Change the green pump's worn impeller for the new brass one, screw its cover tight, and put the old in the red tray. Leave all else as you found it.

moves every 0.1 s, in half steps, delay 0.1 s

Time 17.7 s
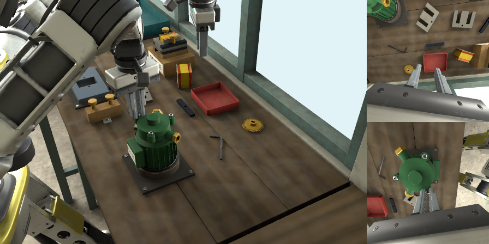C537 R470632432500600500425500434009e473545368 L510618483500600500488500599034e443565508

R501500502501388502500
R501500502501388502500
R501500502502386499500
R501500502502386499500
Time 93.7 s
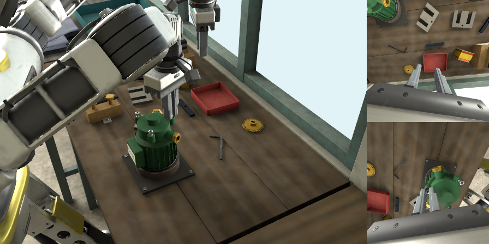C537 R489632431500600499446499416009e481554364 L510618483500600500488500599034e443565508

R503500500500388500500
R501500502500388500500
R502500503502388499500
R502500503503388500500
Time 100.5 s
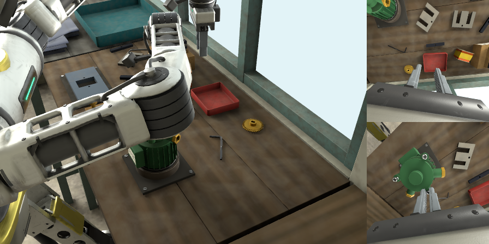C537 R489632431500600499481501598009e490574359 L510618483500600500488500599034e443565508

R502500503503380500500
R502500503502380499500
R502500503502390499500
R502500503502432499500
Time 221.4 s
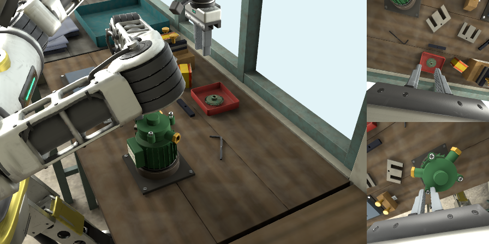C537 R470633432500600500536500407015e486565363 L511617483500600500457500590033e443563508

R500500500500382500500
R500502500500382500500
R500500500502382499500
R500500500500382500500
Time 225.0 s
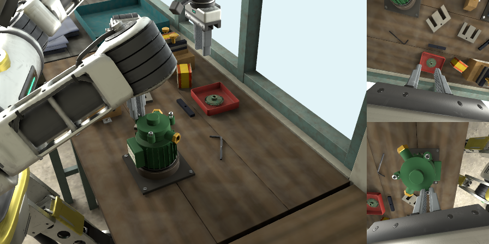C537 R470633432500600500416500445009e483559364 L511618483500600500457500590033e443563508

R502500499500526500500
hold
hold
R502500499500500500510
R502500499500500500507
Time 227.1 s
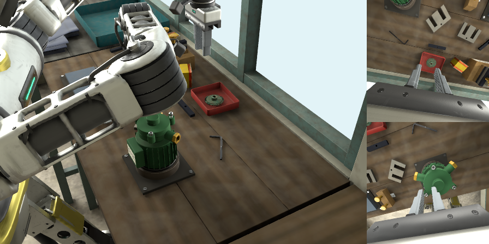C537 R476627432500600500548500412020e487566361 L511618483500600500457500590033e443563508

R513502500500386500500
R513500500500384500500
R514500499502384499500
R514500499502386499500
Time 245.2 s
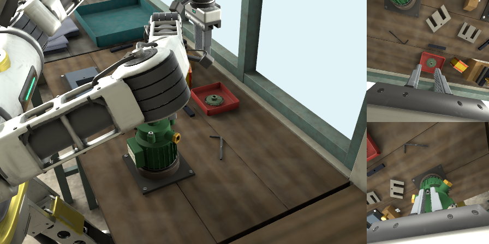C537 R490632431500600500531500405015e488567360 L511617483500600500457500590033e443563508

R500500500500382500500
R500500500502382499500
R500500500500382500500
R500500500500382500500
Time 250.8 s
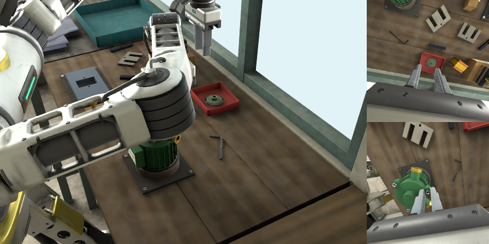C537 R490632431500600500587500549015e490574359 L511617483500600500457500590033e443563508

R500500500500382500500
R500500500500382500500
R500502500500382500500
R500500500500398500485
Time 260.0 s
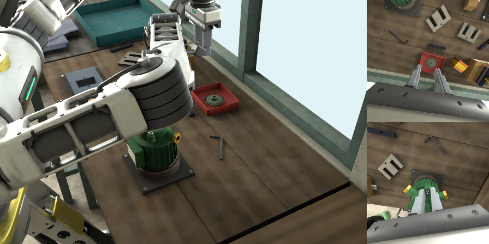C537 R490633431500600500583500445015e489570359 L511617483500600500457500590033e443563508

R500500500500382500500
R500500500500382500500
R500500500500382500500
R500500500500382500500
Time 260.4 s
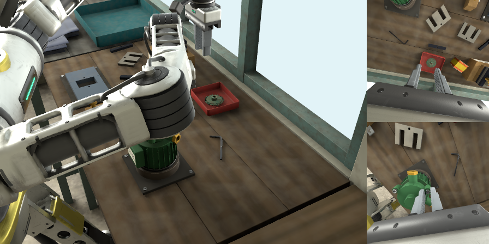C537 R490633431500600500596500529015e490573359 L511618483500600500457500590033e443563508

R500500500500382500500
R500500500500382500500
R500500500500382500500
R500500500500382500500
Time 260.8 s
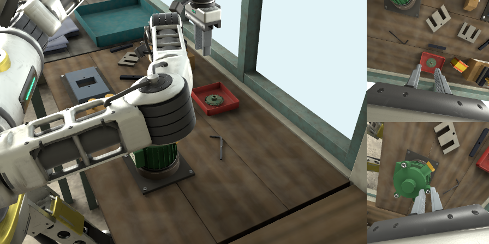C537 R490632431500600500538500592015e490576359 L511618483500600500457500590033e443563508

R500500500500398500485
R500500500500480500500
R499500498500568500500e498486501
R500502500500610500500
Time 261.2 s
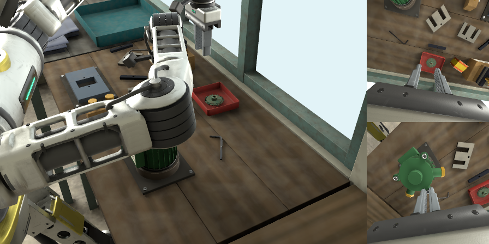C537 R490632431500600500501500600008e491577359 L511617483500600500457500590033e443563508

R500502500498618501500
R500502500498618501500
R500502500500618500500
R500502500500618500500
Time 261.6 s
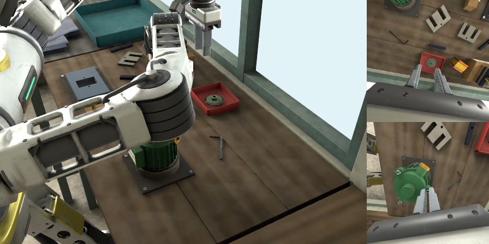C537 R490632431500600500577500564008e490574359 L511618483500600500457500590033e443563508

R500500500500618500500
R500500500499618498500
R500500500500618500500
R500500500500618500500
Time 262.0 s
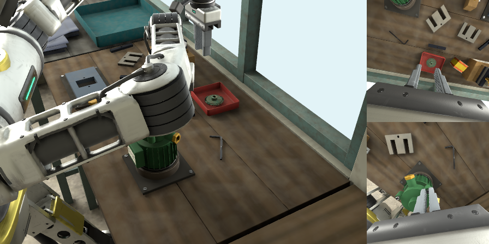C537 R490632431500600500598500481008e490572359 L511618483500600500457500590033e443563508

R500500500500618500500
R500500500500618500500
R500500500500618500500e492476506
R502500499498620501500
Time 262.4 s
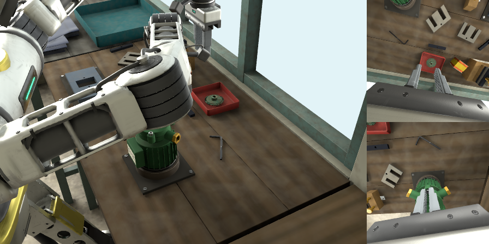C537 R489632431500600501548501412008e489569359 L511618483500600500457500590033e443563508

R502502499498620501500
R502502499499620498500
R500502500499618498500
R500502500500618500500
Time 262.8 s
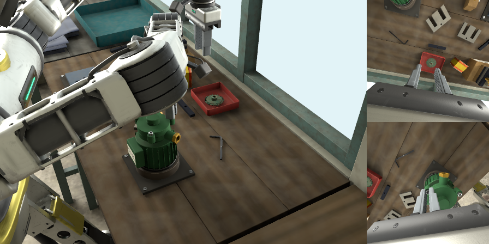C537 R490632431500600500462500407008e487564360 L511617483500600500457500590033e443563508

R500502500501618502500
R498502501500618500500
R498502501500610500500
R500502500500570500500
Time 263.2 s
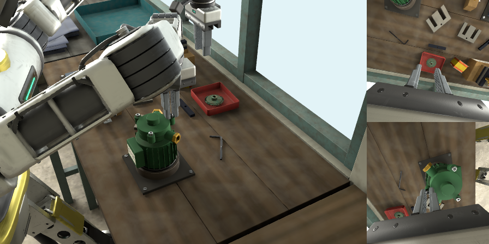C537 R490632431500600500405500469009e485559361 L511617483500600500457500590033e443563508

R500502500500526500500
hold
hold
R500500500500498500510
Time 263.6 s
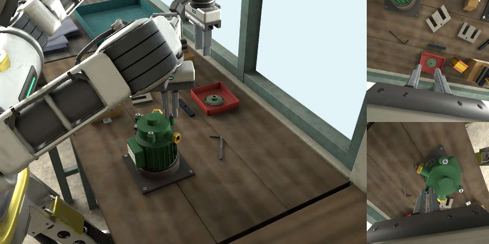C537 R490632431500600500400500490008e484557362 L511617483500600500457500590033e443563508

hold
hold
hold
hold
R501494502
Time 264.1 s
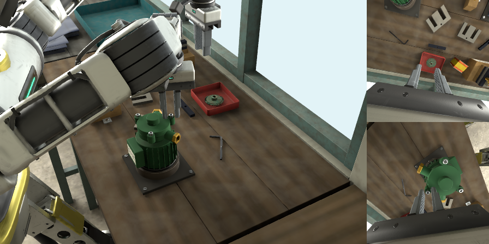C537 R490632431500600500401500490018e484557362 L511617483500600500457500590033e443563508

R502488499
R504476492503496500500
R508468481506488501500 L500500500500502500500
R520466460513472500500 L502500493500508500500
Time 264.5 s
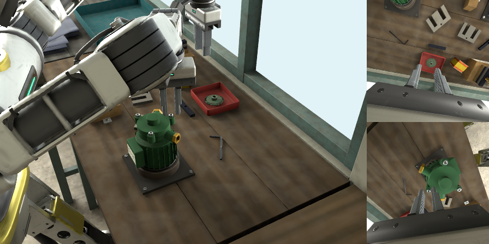C537 R490629430500600501401500487018e484556360 L511618484500600500457500590033e443563508

R529468438522458499500 L506502481500516500488
R537470422526450498500 L516502458501536502500
R541472414529446496500 L524504435501558502500
R541470412530444493500 L530504420500574500500e547492463
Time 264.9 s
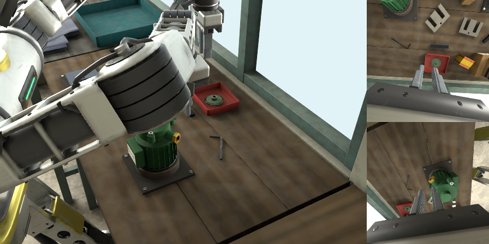C537 R497622416498599517410506457018e488555340 L513618477500600500477500597021e445563506

R541470412529444488500 L533506413499584498500e550492457
R541470412528444484500 L532504409499586498500e554496452
R541470412530446483500 L532506409500586500500e555502447
R541470412530446480500 L533506410500586500500e554506442
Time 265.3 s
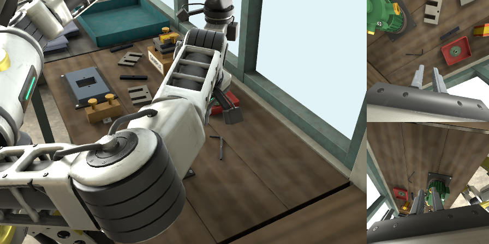C537 R506615397496592538436527428018e486563310 L520619458500600500537500593021e457562497

R543470410530448477500 L535506409500586500500e552508439
R543468410531450474500 L533506408500586500500e550508433
R541468412531452472500 L532506409500586500500e546512431
R539470416532454469500 L533504410499586498500e542514429
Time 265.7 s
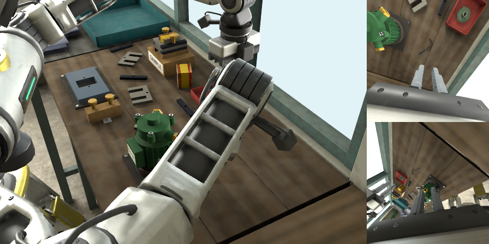C537 R515608377494582557473553420018e477574290 L527620438499600500586500551021e468563483

R537472422529458468500 L533504410499586498500e538516424
R527480442520470477500 L533506413500582500500e532516419
R516488465514482485500 L529506421500576500500
R508494484 L521504442499556498500
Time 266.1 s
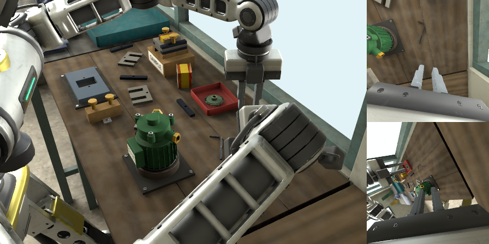C537 R522603362492572569505570429018e471580282 L534621419499600500600501491021e477566466

R502498496 L514502465499536498500
L506500485499518498500
hold
hold
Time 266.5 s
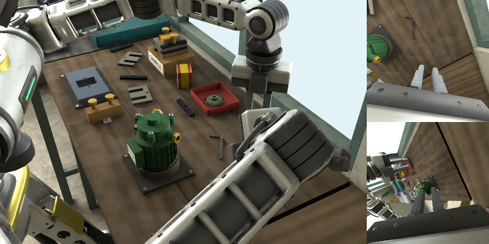C537 R522602361492571570508571430018e470581281 L536622412500600500595500468021e479569457

R500500500 L500500500
B499500501
B497500511
B493500528
R500500503500498500500 L500500503 B489500545
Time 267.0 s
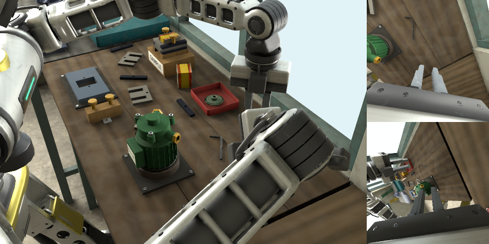C537 R522603362491571570508571430018e471581282 L536622414500600500595500469021e478569458

B487499555
R500500503 L500500503 B487499556
L500500500 B489499548
R500500500 B492500533
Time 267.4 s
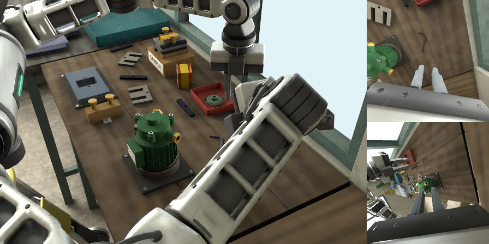C537 R520603380480571568520571432018e482581293 L525622433500600500599500484021e462569468

B497500515
R502500496 L502500496
hold
hold
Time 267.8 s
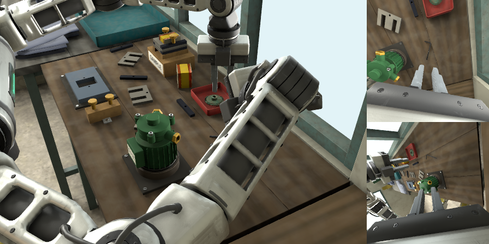C537 R518602387476571566524571433018e485581298 L520622440500600500600500490021e455569471

hold
R498500501
hold
hold
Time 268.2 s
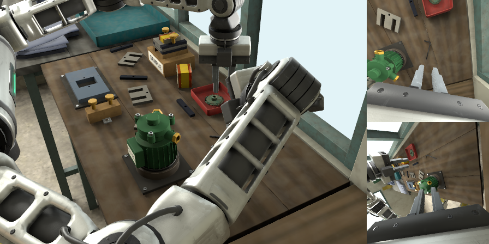C537 R518603387476571567524571433018e485581297 L521622440500600500600500490021e455569471

L500512500
L500526500
L500550500
L502568499
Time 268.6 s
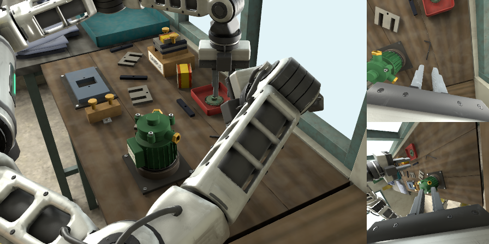C537 R518603387476571567524571433018e485581297 L521626440500600500600500490021e455570471

L502584499
L500590500e507542502
L498588501e506540501
L500578500e505536496
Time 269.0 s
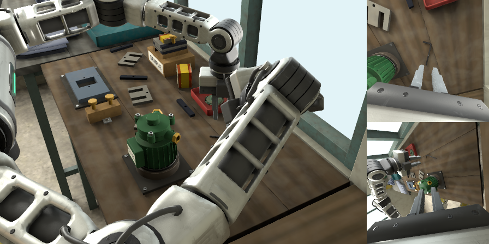C537 R518602387476571567524571433018e485581297 L521644440500600500600500490021e457579472

L500558500
L500534500
L500514500
hold
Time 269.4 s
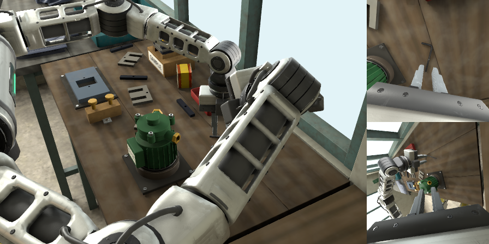C537 R518603387476571567524571433018e485581297 L521655440500600500600500490021e457585472

hold
L500500500
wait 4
L501500502
hold
hold
hold
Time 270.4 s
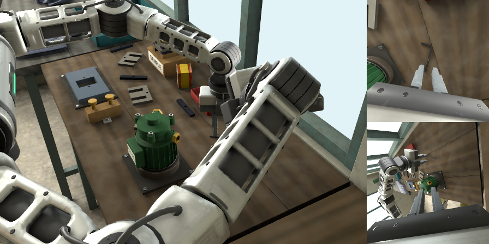C537 R518603387476571567524571433018e485581297 L521655440500600500600500490021e457586471

L500510493500500500493
L500520487
L500532480
L499538476500498500500
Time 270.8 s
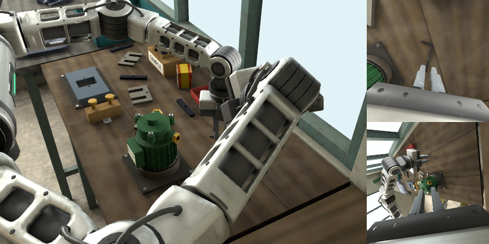C537 R518603387476571567524571433018e485581297 L521658438500600500600500490014e458587470

L499538478
L500532487
L501526494
L499522498
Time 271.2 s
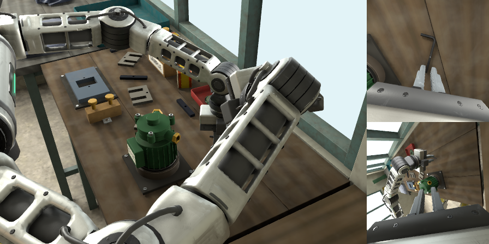C537 R518603387476571567524571433018e485581297 L521666434500600500600500491014e459592467

L500518500
L500512500
hold
L500502500
